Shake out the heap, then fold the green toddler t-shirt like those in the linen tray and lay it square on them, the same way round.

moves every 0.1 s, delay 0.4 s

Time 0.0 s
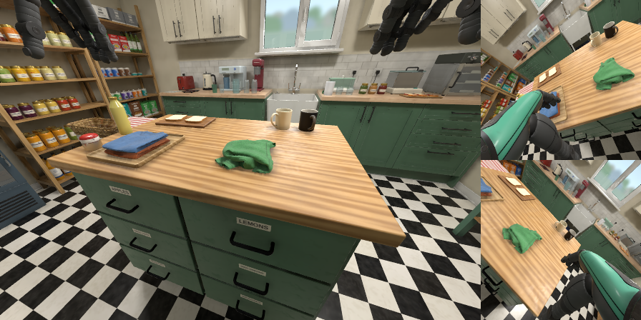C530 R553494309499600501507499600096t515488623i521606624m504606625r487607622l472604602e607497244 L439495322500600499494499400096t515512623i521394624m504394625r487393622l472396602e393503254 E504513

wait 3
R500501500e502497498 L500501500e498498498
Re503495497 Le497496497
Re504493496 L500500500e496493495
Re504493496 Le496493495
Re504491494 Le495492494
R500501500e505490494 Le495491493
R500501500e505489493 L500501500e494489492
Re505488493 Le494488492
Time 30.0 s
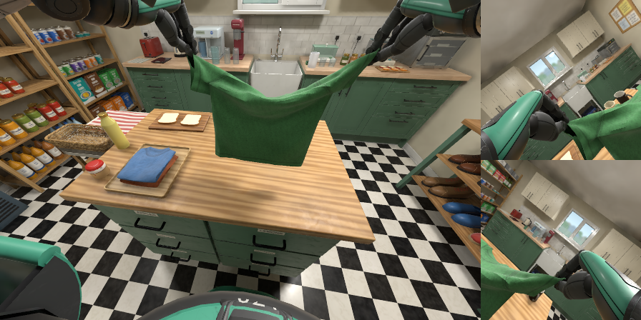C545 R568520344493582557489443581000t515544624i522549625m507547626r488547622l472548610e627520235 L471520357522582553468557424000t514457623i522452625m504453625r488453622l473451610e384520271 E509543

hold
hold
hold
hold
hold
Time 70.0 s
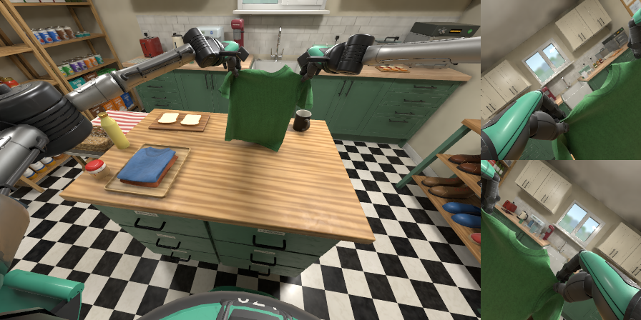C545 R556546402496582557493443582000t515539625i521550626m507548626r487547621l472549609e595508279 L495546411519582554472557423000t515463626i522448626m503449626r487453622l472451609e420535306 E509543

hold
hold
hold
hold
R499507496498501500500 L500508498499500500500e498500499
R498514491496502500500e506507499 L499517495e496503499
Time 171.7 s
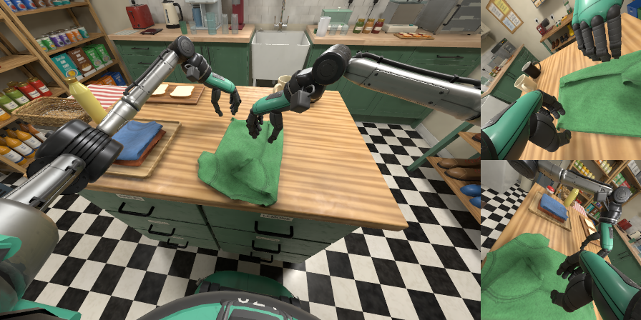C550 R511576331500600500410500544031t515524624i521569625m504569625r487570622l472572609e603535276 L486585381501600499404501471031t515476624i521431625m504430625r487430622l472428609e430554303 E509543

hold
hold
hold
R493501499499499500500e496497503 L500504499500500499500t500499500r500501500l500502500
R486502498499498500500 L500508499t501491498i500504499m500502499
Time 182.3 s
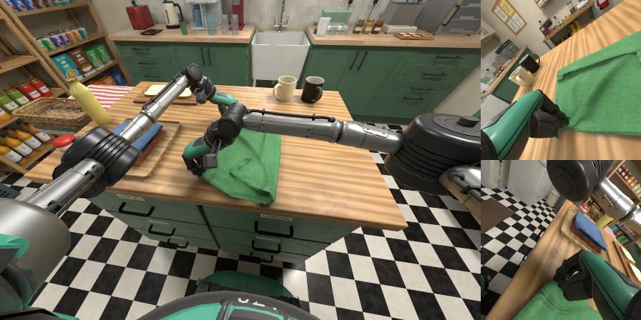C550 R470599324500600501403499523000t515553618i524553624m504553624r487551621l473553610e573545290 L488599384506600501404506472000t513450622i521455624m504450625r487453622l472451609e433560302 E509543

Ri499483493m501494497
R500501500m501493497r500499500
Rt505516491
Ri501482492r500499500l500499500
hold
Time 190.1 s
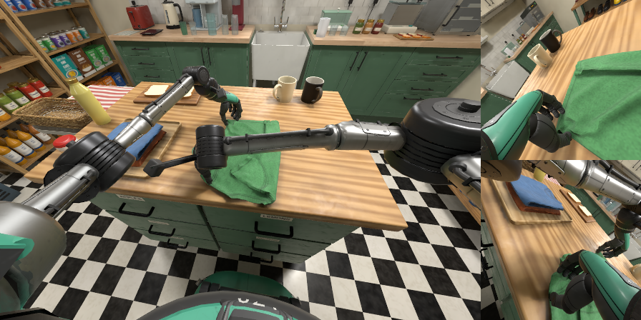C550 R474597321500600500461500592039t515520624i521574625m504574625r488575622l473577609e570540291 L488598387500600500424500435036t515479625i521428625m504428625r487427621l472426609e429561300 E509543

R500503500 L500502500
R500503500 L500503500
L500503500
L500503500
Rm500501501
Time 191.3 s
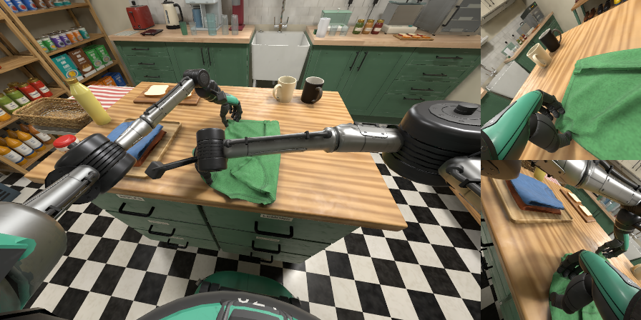C550 R474598321499600501461499592039t515520624i521574625m504574625r488575622l473577609e570541292 L488600387500600500424501435036t515479625i521429625m504428625r487427621l472426609e429562300 E509543

R500503499t500503500i500496500m500496500r500495500l500495500 L499504499t500495500i500506500m500506500r500505500l500505500
Rt500503500i500496500r500495500l500495500 Lt500495500i500506500m500506500r500505500l500505500
Rt500503500i500496500m500497501r500495500l500495500 Lt500495500i500507500m500506500r500505500l500505500
Rt500503500i500496500m500497501r500495500l500496500 L499504500t500495500i500507500m500506500r500505500l500505500
Rt500504500i500496500m500497501r500495500l500496500 Lt500494500i500507500m500506500r500505500l500505500
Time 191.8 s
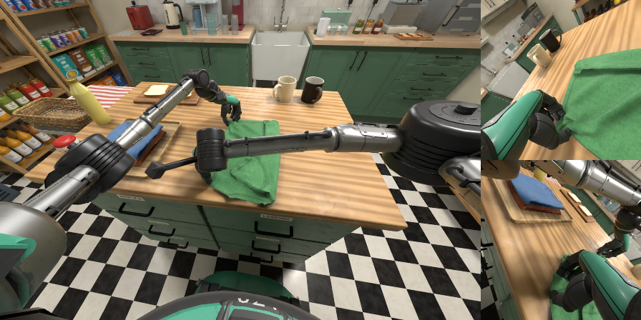C550 R474598321499600501461499592030t515524624i521569625m504569624r488568622l473569609e570541292 L488600387501600501424501435021t515472625i521435626m504436626r487434621l472433609e429562300 E509543

Ri500496500m500496500r500495500l500496500 L499504500t500494500i500507500m500506500r500505500l500505500
Rt500504500i500495500r500495500l500496500 Lt500494499i500508499m500506499r500505500l500505500
Rt500504500i500495500m500496501r500494500l500496500 Lt500493499i500509498m500506499r500505500l501505500
Rt500504500i500495500r500494500l500496500 Lt500493499m500506500r500505500l501505500
R501503500t500504500i500495500m500497501r500494500l500496500 Lt500497499i500503499m500505500r500505500l500505500
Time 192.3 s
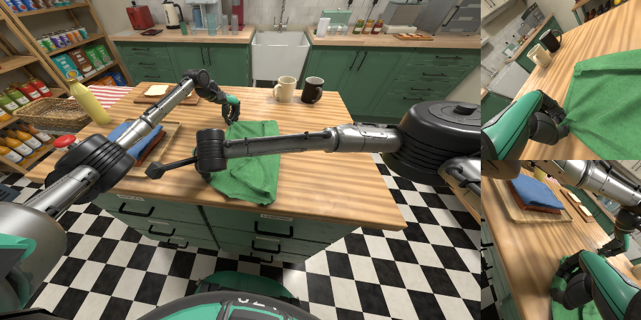C550 R474598321499600501461499592019t515529624i521562625m504564624r488560622l472561609e569541292 L488599387501600501424501435005t515465625i521445627m504446626r487443622l472442609e429562300 E509543

Rt500505500i500495500m500496501r500494499l500496500 Lt500490497i500507498m501503499r500506500l500505500
Rt500505500i500494500r500494499l500496500 Lt502476491i499513495m501505497
Rt500505500i500494500m500496501r500495500l500496500 L499503500t504464484i498519491m501508495
R500503499t500506500i500493499m500501500l500495500 Lt504461481i497521490m501510495
Rt500507499i500493498m500501500r500498500 L500504500t504461481
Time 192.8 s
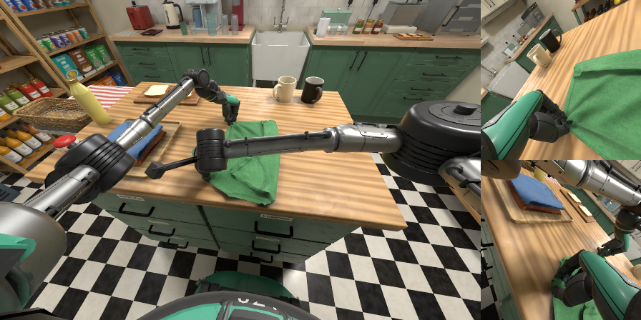C550 R474598321499600501461499592010t515533624i521556626m504560625r487552622l472556609e570541292 L488599387500600501424501435001t515466626i521449626m504450626r487450622l472449609e429562300 E509543

Rt501508499
Rt501510497i499494498m500499500r500501499
Rt503522491i498488495m500495498l500501500
Rt504533484i497481491m500492497
R501502500t505536482i497479490m500491497
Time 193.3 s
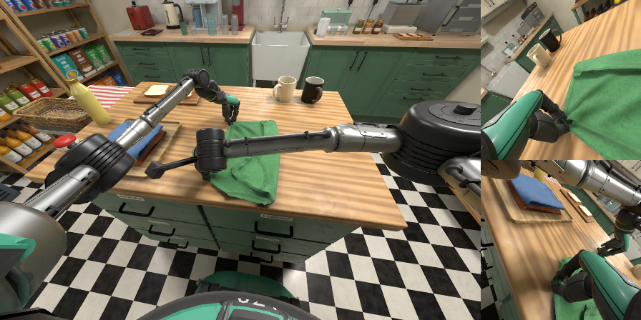C550 R474598321499600501461499592003t514537625i522551626m504558625r487548621l472549609e569541292 L488599387500600501424500435000t516464625i521449626m506450626r487452622l472451609e429562300 E509543

R501502500r500499500 L500503500
R501503500l500499500
Rm501493497 L500504500
hold
Rt506535482i498478490
hold
Rr500499500
Rt506536482m501492497
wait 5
L500503500
hold
L500504500
hold
hold
R501498500 L500501501
R502492499499499499500 L500497501
R503487499499497499500 L501493502
R504484499500496500500i498477489 L502490502
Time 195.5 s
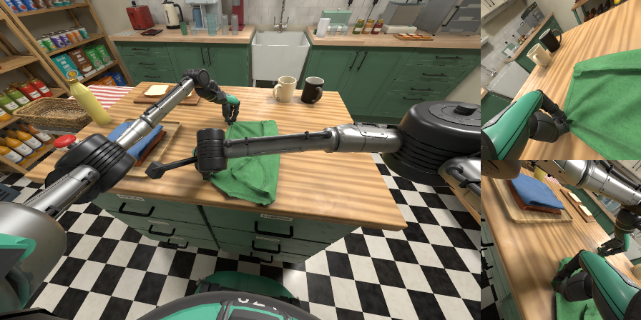C550 R474598321499600501461499592000t513539625i521552626m505556624r487547622l472549609e570541292 L488599387500600500424500435000t516464625i521449626m506450626r487452622l472451609e429562300 E509543

R507483498500495500500 L504488502
R511483497500494500500 L505488501
R516484496500493500500 L508489502
R521487496500491500500 L511491502
R524493496501491501500 L514494501
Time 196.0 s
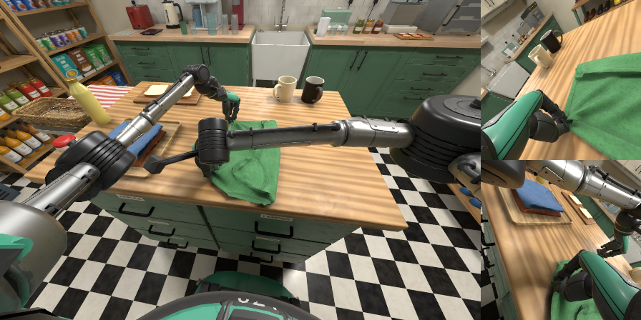C550 R477591320500600500456500590000t513539625i521552626m505556625r487547622l472549609e573538291 L489595388500600500424500435000t516464625i521449626m506449626r487452622l472451609e430561301 E509543

R524499495502492502500 L515498500
R523503494502492502500e531500486 L514501500
R521505494503493502500 L514501500
R518507495503494502500 L512503500
R515509495503495503500 L510505500
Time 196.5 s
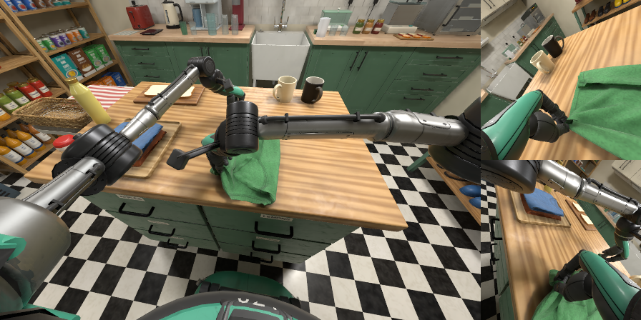C550 R486587318499600502444498583000t513539625i521552626m505556625r487547621l472549609e586536287 L494593388500600500424500435000t516464625i521449626m506449626r487452622l472451609e434558303 E509543

R512510496502497502500 L508506500
R509509497502498502500 L506505499
L504503499
R502502499
hold
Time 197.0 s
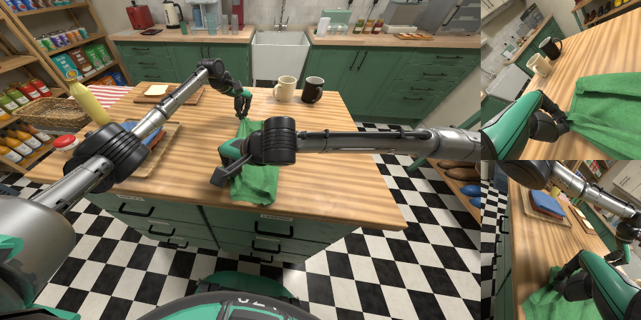C550 R495591316494600507436491577000t513540625i521552626m505556625r487547621l472549609e598539280 L501595388500600500424500435000t516464625i521449626m506449626r487452622l472451609e438558303 E509543

hold
R497496500 L498498500
R495491501499501499500 L497496500
R492487502498502499500 L495494500
R490486503498502499500 L494493499
R488486503499502498500 L493494499
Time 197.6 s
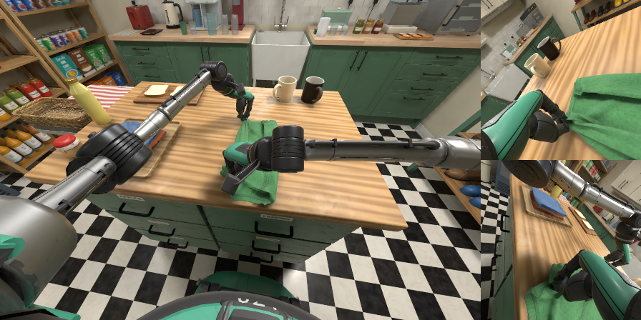C550 R496592316493599508436490576000t513540625i521552626m505556625r487547621l472549609e599540279 L501595388500600500424500435000t516464625i521449626m506449626r487452622l472451609e439559303 E509543

R486487503499503498500 L492495499
R484491504498504498500e480492512 L491497500
R482496505497505499500e477493512 L490498500
R479499505498505499500 L489500500
R477500504498505498500 L488501501
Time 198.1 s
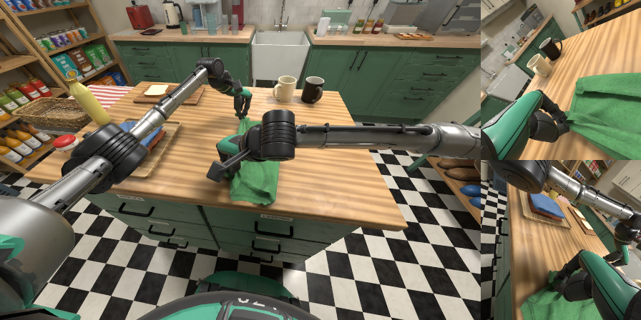C550 R492586317496600506438493578000t513540625i521552626m505556625r487547621l472549609e593536283 L499593388500600500424500435000t516464625i521449626m506449626r487452622l472451609e436559303 E509543

R476499504498505498500 L489502501
R477499504498506499500 L489502501
R480502504499506499500 L491503501
R482505503500505499500 L493504501
R485508502500505500500 L495505501
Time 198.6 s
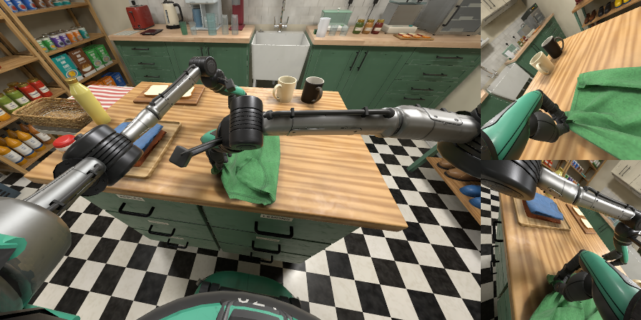C550 R480585320499600501446499584000t513540625i521552626m505556625r487547621l472549609e580534289 L493592388500600500424500435000t516464625i521449626m506449626r487452622l472451609e433559302 E509543

R488510501500505500500 L496505501
R491510501500504500500 L497505501
R493508501500503500500 L497504500
R495505500
hold
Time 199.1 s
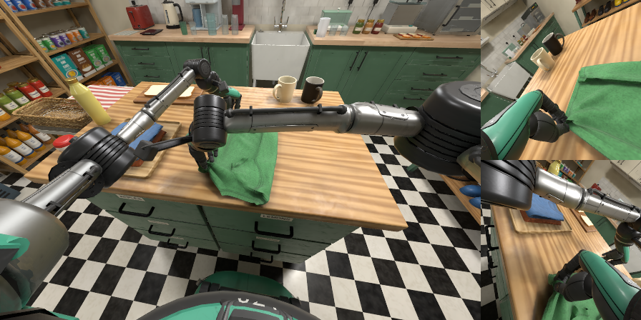C550 R472587321500600499453501588000t513540624i521552626m505556625r487547621l472549609e569536292 L489594388500600500424500435000t516464625i521449626m506449626r487452622l472451609e431560301 E509543

hold
hold
hold
R502501500 L500501500
R504503500501500501500
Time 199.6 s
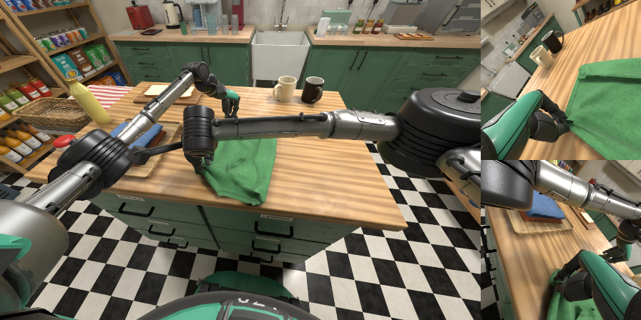C550 R469590322500600499456501590000t513540624i521552626m505556625r487547621l472549609e566537292 L488596388500600500424500435000t516464625i521449626m506449626r487452622l472451609e431560301 E509543

R507505500e507499499 L501502499
R508507500 L501503499
R508508500500501500500 L501503499
R507509499 L500503500
R507509500 L500502500
R507509500 L500503500
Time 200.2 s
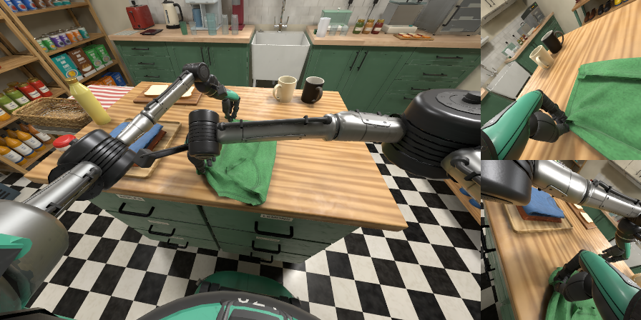C550 R472592322500600500456499590000t513540624i521552626m505556625r487547621l472549609e569537292 L489597388500600500424500435000t516464625i521449626m506449626r487452622l472451609e431561301 E509543

R506507500
R504505500 L500501500
R502503500 L500500500500501501500
hold
L500500500500500500500
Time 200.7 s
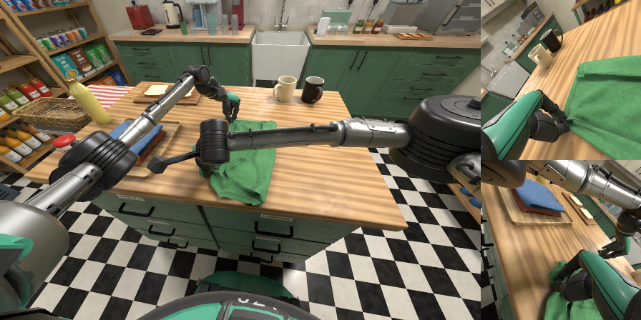C550 R475596322499600500457499590000t513540624i521552626m505556625r487547621l472549609e572539291 L489598388500600500424500435000t516464625i521449626m506449626r487452622l472451609e431561301 E509543

L500500500
Rt507534483i498478490
Rt505522490i499489495m499499498r500507501l499506501 Lt502474488i499511495m498503496r500494501l498494501
Rt503498498i500508500m499510500r499517501l498516502 Lt500497497i500493500m499488499r499484501l498486502
Rt502481500i500520500m499518501r500525501l499522501 Lt499514499i500481499m498481500r500477500l500475500
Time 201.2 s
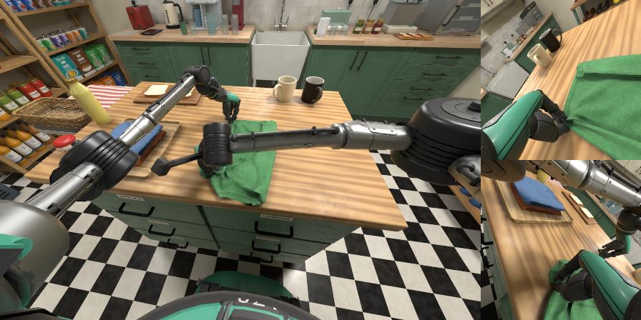C550 R476597322500600500457499590000t513540624i521552626m505556625r487547621l472549609e572540291 L488598388500600500424500435000t516464625i521449626m506449626r487452622l472451609e431561301 E509543

Rt503476501i500523499m500518501r500518500l501521499 Lt499519500i499481500m499485500r500483500l501480499
Rt501478501i500518499m500513501r501508499 Lt499519501i500483499m499486500r501492499l502489499
Rt500491500i500507499m500504500r501506499l502507499 Lt500508500i500493500m500493500r501495499l501495499
Rt500499500 Lt500501500m500496500
hold
Rt500501500 Li500501500
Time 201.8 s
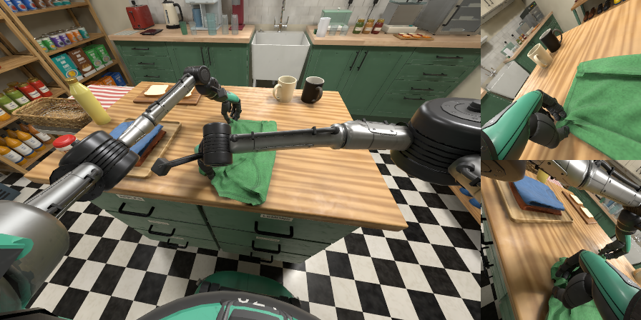C550 R476597322500600500457500590036t515522625i521572626m504574625r487571622l471573610e572540291 L488598388500600500424500435030t515476624i521430626m504432625r487430622l472427610e431561301 E509543

Rm500499500
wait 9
R500499500 L500499500
R500494500500497500500 L500494500
R501488500500493500500 L500489499500500499500
R501480501500489500500 L500483499
R501475501500485500500 L500480498500501500500
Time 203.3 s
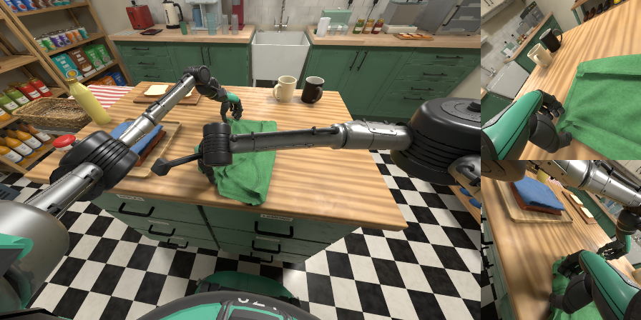C550 R476597322500600500457500590042t515518624i521576625m504575625r488575621l473578609e572540291 L488598388500600500424500435038t515480624i521427626m504426625r488427621l472424609e431561301 E509543

R500473502500483500500 L501477498500502500500
R500476502500484500500e508487498 L501479498500503500500
R500484502500490500500 L500487498
L500495499
hold
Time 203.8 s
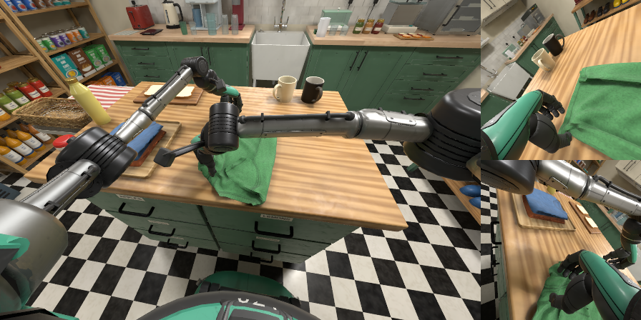C550 R476587322500600500439500580042t515518624i521576625m504575625r488575621l473578609e576535290 L489590388500600500423500436038t515480624i521427626m504426625r488427621l472424609e431559302 E509543

hold
hold
hold
R500501499
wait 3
R499500500500496500500 L499499500
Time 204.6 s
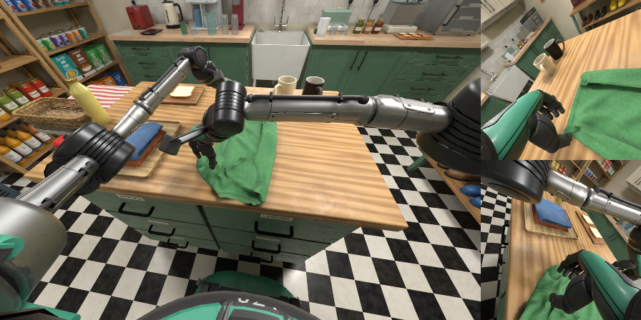C550 R476583323500600500433500574042t515518624i521576625m504575625r488575621l473578609e577533290 L489587387500600500422500438038t515480624i521427626m504426625r488427621l472424609e431557302 E509543

R498500502500493500500
R497500504500490500500 L498499500
R496500505500487500500 L498500500500501500500
R495500505500485500500 L497500500
R494501506500483501500 L497500500
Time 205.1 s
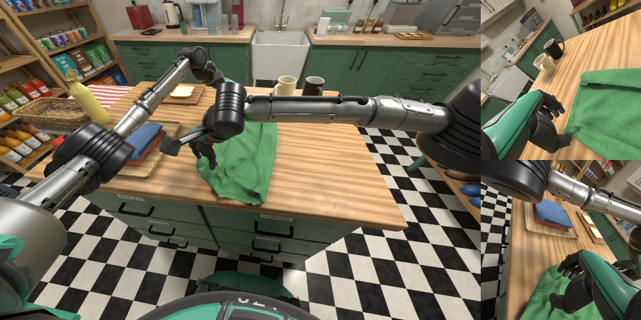C550 R476584323500600500430500572042t515518624i521576625m504575625r488575621l473578609e577533290 L489587387500600500422500438038t515480624i521427626m504426625r488427621l472424609e431557302 E509543

R494501506500482501500 L496499500500501500500
R494501507500482501500 L497499500
R494501507500482500500 L497499501500501500500
R494501506500482500500 L497500500
R495501506500484500500 L497500500500501500500
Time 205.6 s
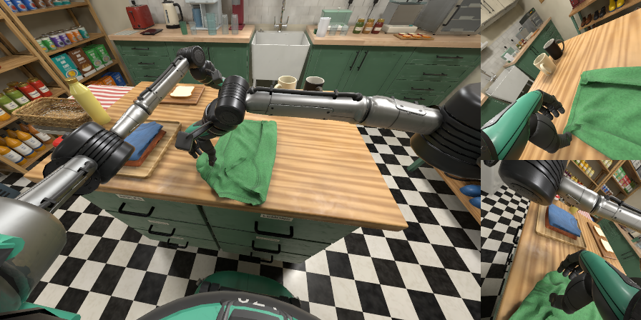C550 R473584325500600500414500552042t515518624i521576625m504575625r488575621l473578609e576536290 L487587387500600500421500438038t515480624i521427626m504426625r488427621l472424609e430557302 E509543

R496500505500486500500 L497500500
R497500504500488500500e491502502 L498499500
R497500503501491501500
R498500502500495501500
R499500500500498500500 L500499500
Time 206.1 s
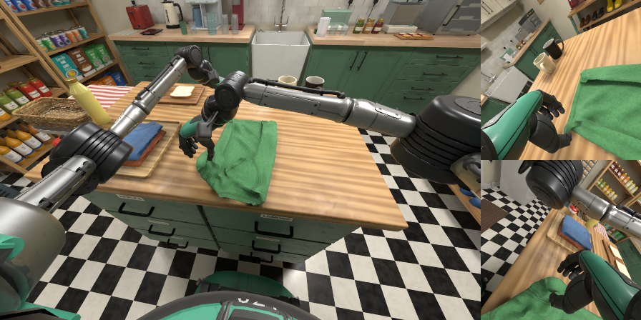C550 R470585329500600499402500522042t515518624i521576625m504575625r488575621l473578609e571540291 L486587388500600500420500440038t515480624i521427626m504426625r488427621l472424609e430557302 E509543

hold
R500500499
R500500500 L500501500t500497500i500503500m500503500r500503500l500503500
R499503500 L500505503t500495500m500501500
R497508499500499500500 L500509505500499501500t501486497i500507498m500504499r500502500
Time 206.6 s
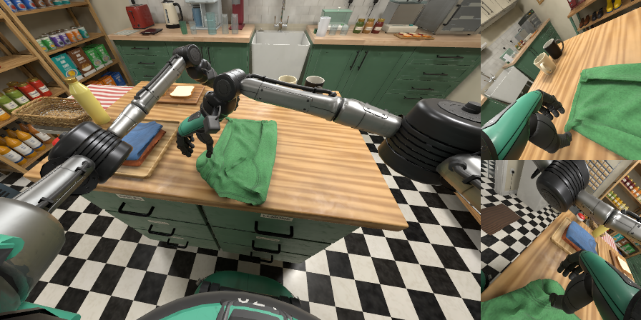C550 R469585330500600500401500513042t515518624i521576625m504575625r488575621l473578609e568540291 L485586388500600500420500440038t515480624i521427626m504426625r488427621l472424609e429557302 E509543

R495513499500498500500 L500514507t500497500i500502500m500501500
R495517499500498500500 L500517507500498500500t500503500i500499500m500501500
R497519500501498500500 L500519504
R499519500 L501518501e500504498
R500517499 L500515500
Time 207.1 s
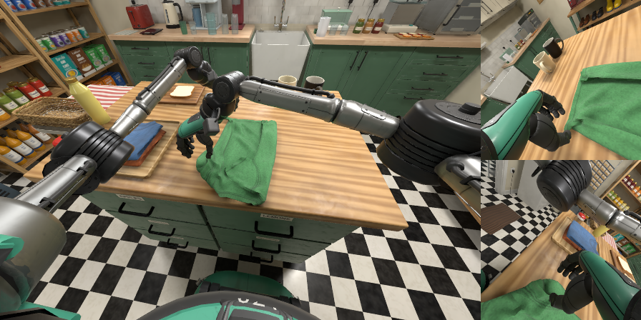C550 R468587329500600500401500512042t515518624i521576625m504575625r488575621l473578609e567542292 L485589389500600500420500439026t515471623i521432625m504429625r488429621l472427609e431557302 E509543

R500513499 L499512500
R500508499 L500507499
hold
L500499500
hold
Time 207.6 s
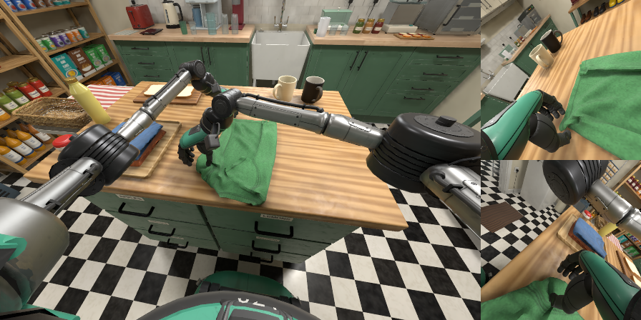C550 R467597329500600500400500510042t515518624i521576625m504575625r488575621l473578609e566547291 L485598391500600500421500438032t515477624i521430625m504429625r488429621l472427609e432559302 E509543

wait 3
R500499501
hold
Rt499500500
hold
hold
R501500499t500505500i500496500m500495500r500495500l500495500 L501500501t500496500i500504500m500504500r500505500l500505500
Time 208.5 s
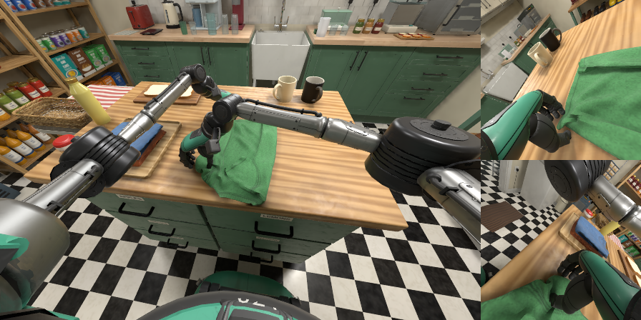C550 R467598330500600501400500510042t515518624i521576625m504575625r488575621l473578609e566547291 L485599391500600500421500438033t515477624i521430625m504429625r488429621l472427609e432560302 E509543

R503500499 L502500501
R504500500t500505500i500496500m500495500r500495500 L503499501i500504500m500505500r500505500l500505500
R504499500t500504500i500496500m500495500r500495500l500495500 L502500501t500497500i500504500m500505500r500505500l500505500
R503499499t500504500i500496500m500495500r500495500l500495500 L502500502t500497500i500504500r500505500l500505500
R503500499t500504500i500496500m500495500r500495500l500495500 L502500502t500497500i500504500m500505500r500505500l500505500
R503500500t500504500i500496500m500495500r500495500l500495500 L503499502t500497500i500504500m500505500r500505500l500505500
R503500500t500504500i500496500m500495500r500495500l500495500 L503499501t500497500i500504500m500505500r500505500l500505500
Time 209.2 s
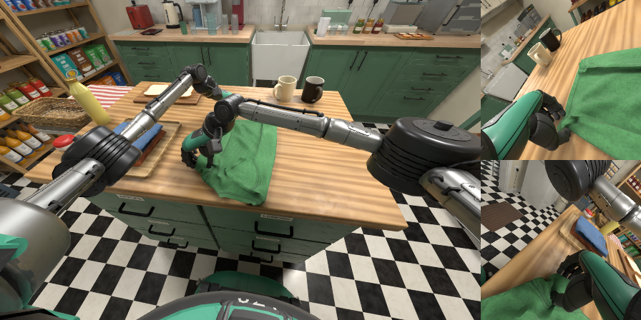C550 R469598330500600501400500510030t515524624i521570625m504568625r488568622l473571609e567547291 L486599391500600500421500438022t515472624i521435625m504436625r488436621l472434609e433559302 E509543

R503499499t500504500i500496500m500495500r500495500l500495500 L502500501t500496500i500504500m500505500r500505500l500505500
R503500499t500505500i500496500m500495500r500495500l500495500 L502500501t500496500i500505500m500505500r500505500l500505500
R503500499t500505500i500496500m500495500r500495500l500495500 Lt500496500i500505500m500505500r500505500l500505500
R503500499t500505500i500496500m500494500r500495500l500495500 Lt500496500i500505500m500505500r500505500l500505500
R504499500t500505500i500496500m500494500r500495500l500495500 Lt500496500i500505500m500505500r500505500l501505500
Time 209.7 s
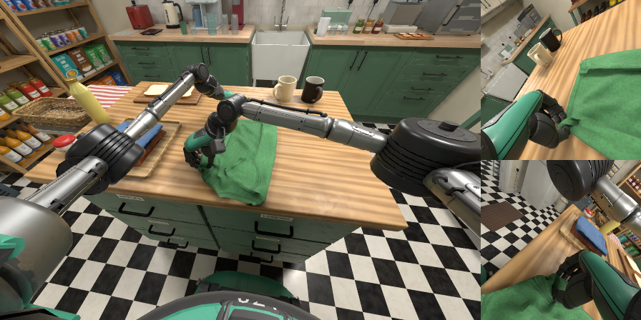C550 R470598329500600501400500510018t515529624i521564625m504561625r488561622l472564609e569547290 L487599392500600500421500438012t515468624i521441625m504442625r488443622l472441609e435558303 E509543

R503500500t500505500i500496500m500494500r500495500l500495500 L500499500t500496500i500505500m500505500r500505500l501505500
R502500499t500505500i500496500m500494499r500495500l500494500 Lt500495500i500506499m500506500
R501500499t500506500i500495500m500494499r500495500l500494500 Lt500494499i500507498
Rt500507499i500495500m500494499r500495500l500495500 L500500500t500496499i500503499m500502499l500501500
Rt500508499i500494500 Lt501483494i499510496m501505496
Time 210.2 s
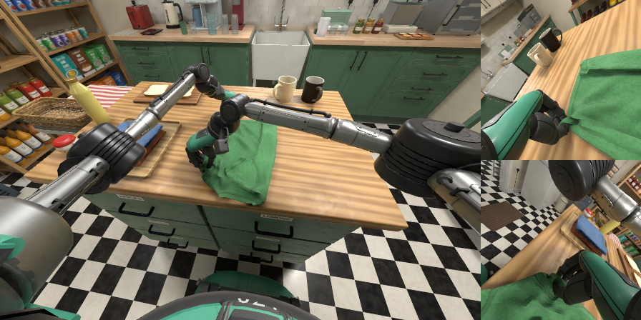C550 R472598329500600501400500510005t515536625i521558625m504553626r488554622l472556609e570547290 L488599392500600500421500438002t515465625i521447626m504449626r488451622l472449609e436558303 E509543

Rt500504499i500493500m501497499 Lt503470488i498516494m501509495
Ri500492498 Lt504463482i497521491m501511494
Rt501512496m501494497
Rt502526490i499489495m501491495 Lt504463482m502511494
Rt504538483i498484493m501488494 Li497521490m503511494
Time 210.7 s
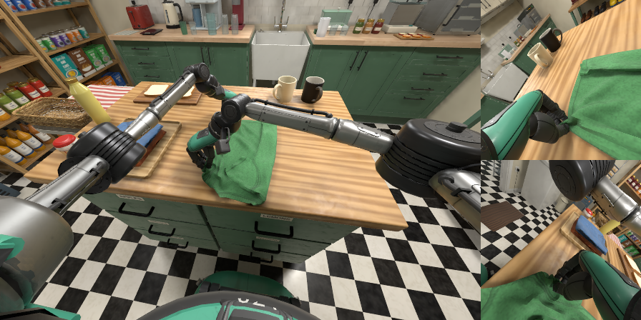C550 R472597329500600501400500510000t515537626i521554627m503551627r488548622l472549609e571547290 L488599392500600500421500438000t516464625i522449626m504451626r488453622l473451609e436558303 E509543

Rt504541480i497482491m501487493
hold
hold
hold
Rm502488493
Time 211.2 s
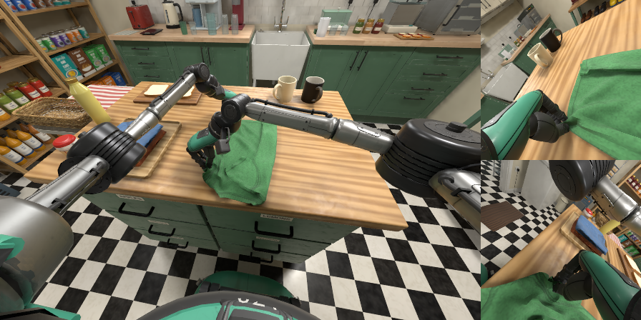C550 R472597329500600501400500510000t515537626i520551626m506550627r488547622l472549609e571547290 L488599392500600500421500438000t516464625i521449626m507451626r488453622l473451609e436558303 E509543

hold
hold
hold
R500497500500500499500 L500498500
R500493500499500498500 L500495499
R500489500499500497500e496488503 L500493499
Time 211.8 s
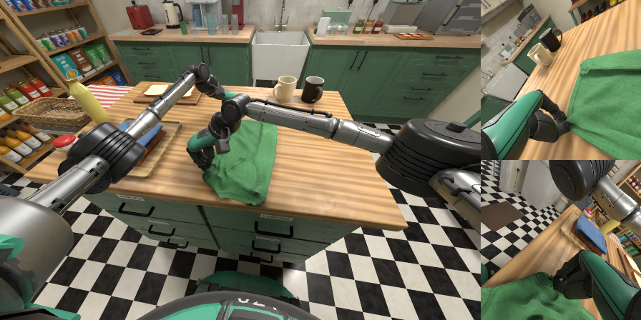C550 R472597329500600501400500510000t516540625i522553626m502549626r488547622l472549609e571547290 L488599392500600500421500438000t516464625i521449626m508451626r488453622l473451609e436558303 E509543

R501488500500500497500 L501492499
R501487500500500497500 L502491499500499500500
R502486500499500497500 L502491498
R504485500 L503491498500500501500
R506485499500501500500 L504491498499501502500
